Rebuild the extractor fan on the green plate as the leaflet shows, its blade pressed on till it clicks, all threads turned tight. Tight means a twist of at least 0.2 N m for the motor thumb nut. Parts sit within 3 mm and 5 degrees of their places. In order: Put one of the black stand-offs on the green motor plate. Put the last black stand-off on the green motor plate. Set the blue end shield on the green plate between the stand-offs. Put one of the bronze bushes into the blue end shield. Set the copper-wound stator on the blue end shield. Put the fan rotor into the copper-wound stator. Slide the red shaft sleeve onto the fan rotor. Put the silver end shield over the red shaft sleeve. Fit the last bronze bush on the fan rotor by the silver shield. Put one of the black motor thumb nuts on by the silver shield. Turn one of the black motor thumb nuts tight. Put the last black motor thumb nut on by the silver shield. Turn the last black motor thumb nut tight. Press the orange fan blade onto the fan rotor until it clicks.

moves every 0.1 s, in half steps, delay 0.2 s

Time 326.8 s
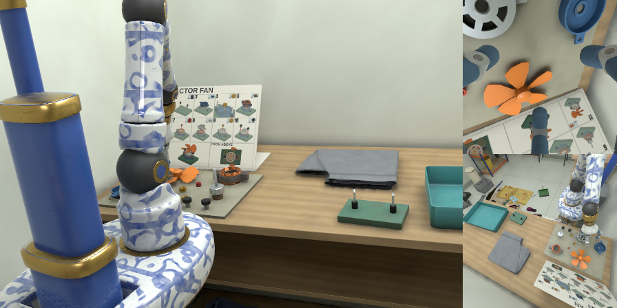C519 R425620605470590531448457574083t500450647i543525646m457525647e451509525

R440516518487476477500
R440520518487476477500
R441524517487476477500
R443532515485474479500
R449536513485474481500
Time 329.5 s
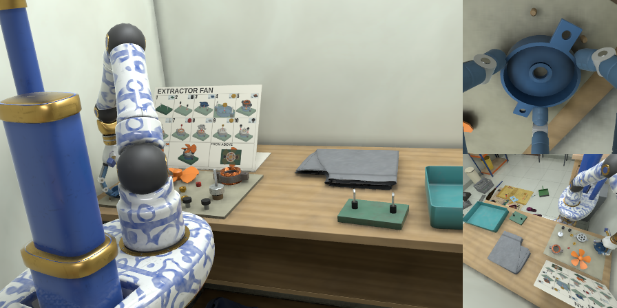C519 R397642612500600500411500546069t500457646i537522646m464522646e432527557

R578456457500524500500
R586464451499526498500
R589470448499526498500
R591474447498526501500
R595478446497528500500i479489494m521486493
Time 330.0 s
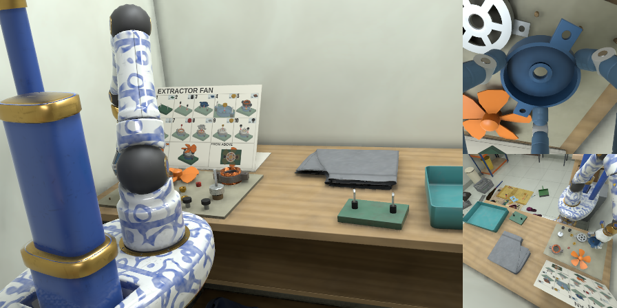C519 R415630603500600501421500561069t500457646i537522646m464522646e439516543

R596480447499526498500
R595482449499526498500
R596484447499528498500
R596486450497528500500
R597486452497526500500
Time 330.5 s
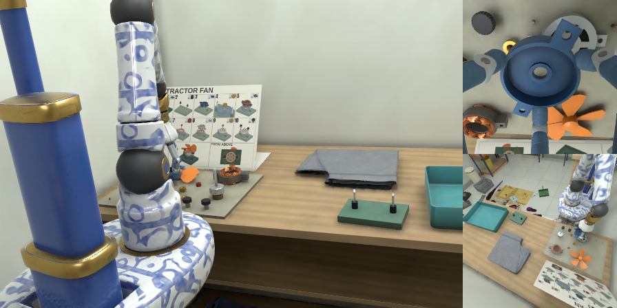C519 R440624589500600501439500579069t500457646i537522646m463521646e445509525

R597488452499526498500
R599488453499526498500
R597488455499526498500
R600490455499526498500
R600492455499526498500
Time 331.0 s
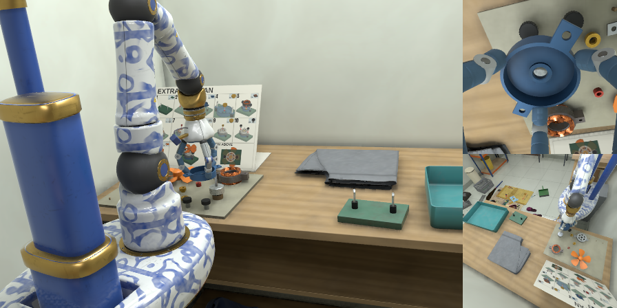C519 R468620576500600500461500592069t500457646i537522646m463521646e447506515

R600494458499528498500
R601494459499528498500
R602494461499526498500
R602494461499526498500
R603496462499526498500
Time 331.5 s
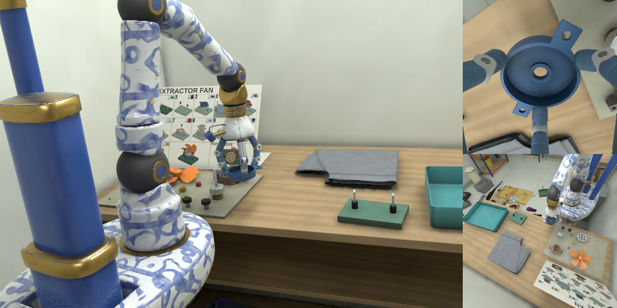C519 R495618564500600500486500599069t500457646i537522646m463521646e453507514

R603498462499526498500
R605500464499528498500
R603500465499528498500
R604500467500526497500
R603502468500526497500
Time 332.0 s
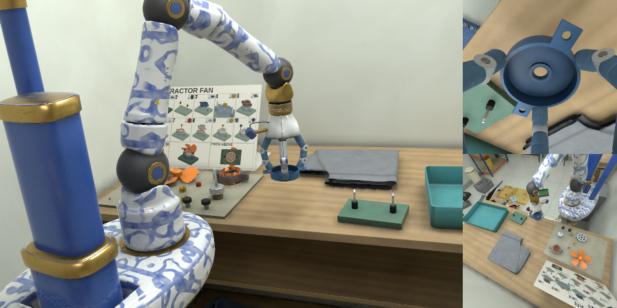C519 R524618554499600500512501599069t500457646i537522646m463521646e465510520

R601504469499526498500
R604506472499526498500
R604510472500526497500
R598514475500526497500
R588518478500524497500
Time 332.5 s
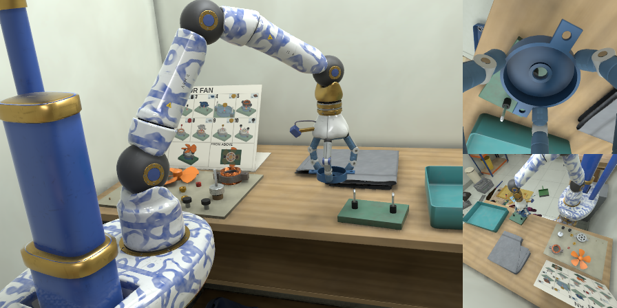C519 R553619545499600499536501593069t500457646i537522646m463521646e483520525

R565522485500518497500
R539524491500512497500
R519514498
hold
hold
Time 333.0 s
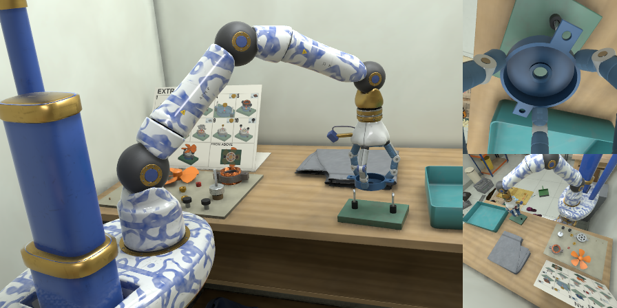C519 R574624540499600499554501584069t500457646i537522646m463521646e499532527

hold
R500514497
R500530497
R502528499
R500520500
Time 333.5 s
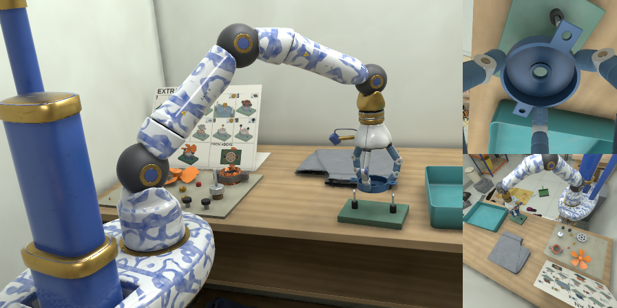C519 R574626540500600499554500584069t500457646i537522646m463521646e499533527

R499516498
R500518500
R500526500
R500534500
R500530500
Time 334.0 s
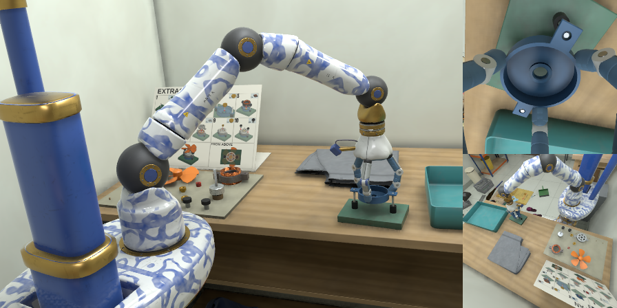C519 R575633540500600499554500584069t500457646i537522646m463521646e501536527

R498520501
R498510501
hold
hold
hold
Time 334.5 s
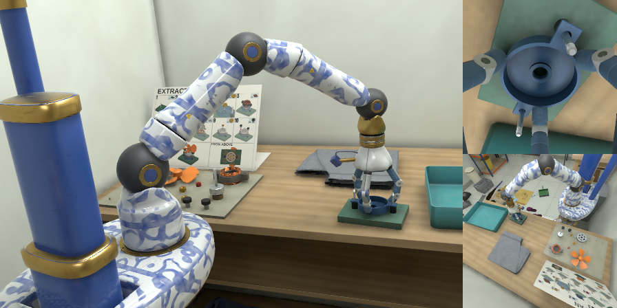C519 R574640540500600499554500584069t500457646i537522646m463521646e503538528

Rt500509499i489494498m511493498
Rt500501500i499500500m500500501
Rt500499500i501500500m499500500
Rt500499500i501501500m499501500
Rt500498500i502501500m499501500
Rt500498500i502501500m498501500
Rt500498500i502501500
hold
R500486500
R500464500
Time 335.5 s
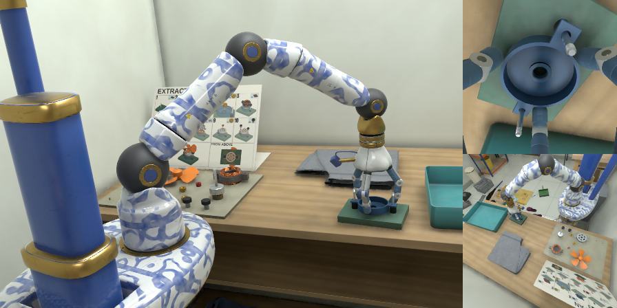C519 R574639540500600499554500584077t500453647i540524646m460523647e503538528

R488446502499500496500t500506500i495497500m505497500
R471442506494500487500t500511500i490494500m510494500
R452450511490498478500t500512500i490494500m511494500
R439466516487498472500t500512500i490494500m511494500e405438526
R433478516485500469500t500512500i490494500m511494500
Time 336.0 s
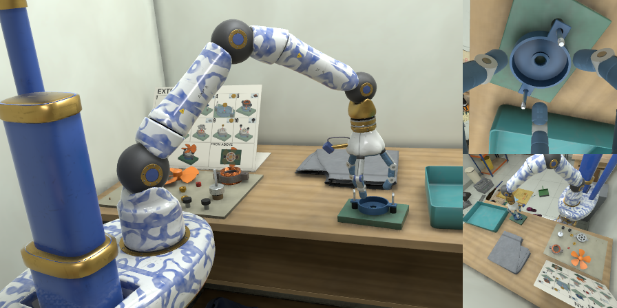C519 R570628541508600497554499584064t500460647i535520646m465520647e496531528

R431484517484500467500t500511500i490494500m510494500
R431490517484500467500t500505500i496497500m505497500
R430494518485500469500t500504500i496497500m504498500
R427496518485500469500t500503499i497498499m504498498
R423496519485500469500t500508497i491495496m510494495
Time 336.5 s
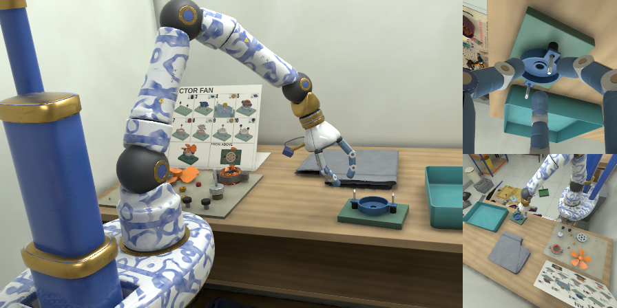C519 R552623544538591484552494585035t500475647i523513646m478513647e469517534

R418498523484500467500t500501500i499500500m502499500e371524569
R413498527484500467500t500498501i500500501m498501501e354544574
R404496531483500470500e347554560
R400498532486500473500
R398500534491500479500
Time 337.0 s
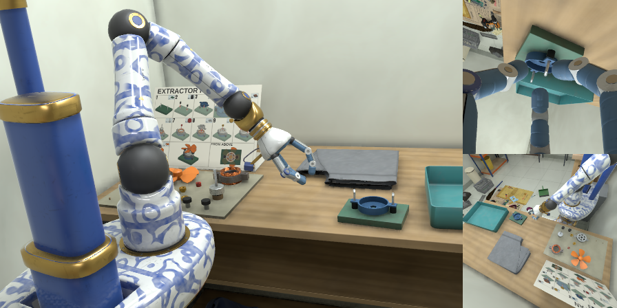C519 R530621549563572473549489586027t500478646i519511646m482510646e436520549

R400502535493500488500
R402504538
R402506541499500506500
R402508544504500515500
R404508544508500522500
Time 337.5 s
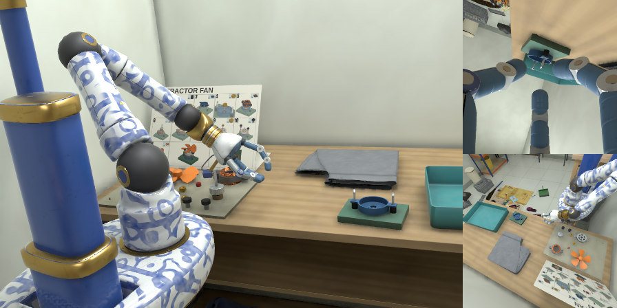C519 R503621558573561469547488587029t500477647i520511646m481511646e405530548

R407510544511500530500
R416512542512500534500
R423512542513498536500
R432512540513498536500
R438512538515500537500
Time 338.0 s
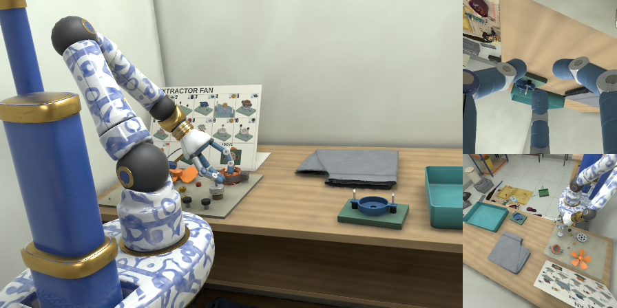C519 R477624570557579476549491587029t500477647i520511646m481511646e408520536

R441514538515500537500
R442516537515498537500
R445518537516498539500
R448522534517500537500
R451528535516500536500
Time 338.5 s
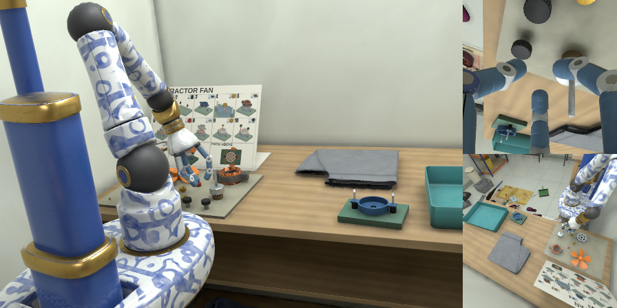C519 R460629579528595487551497586029t500477647i520511646m481511646e419514532

R458532531514498533500
R474532521510498525500
R486524511508498516500
hold
R498500504503500503500
